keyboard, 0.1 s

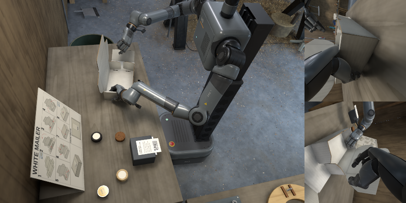R -108 946 1124, -62 78 -11, 6 -9 -99, 16, tips 17 23 123, 26 69 125, 6 43 74, -13 40 67. L -120 1080 847, -62 78 4, -1 5 -100, 5, tips 16 -35 124, 24 -57 124, 6 -57 124, -14 -58 121. Base. Camera 1105, 8 79 61, 99 -10 0

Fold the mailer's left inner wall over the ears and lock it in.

L> r8 w1 l1 x5
